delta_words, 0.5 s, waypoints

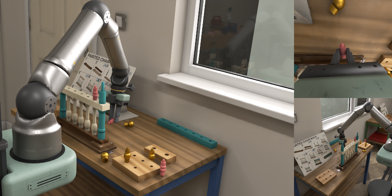R -109 583 1468, -9 98 -17, 80 -3 -59, 20. Base. Camera 657, 2 31 95, 100 -7 0

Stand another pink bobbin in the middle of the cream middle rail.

R left 41 up 84 away 17 tipaway 18 cw 13 tipright 25 close 20 B500500500
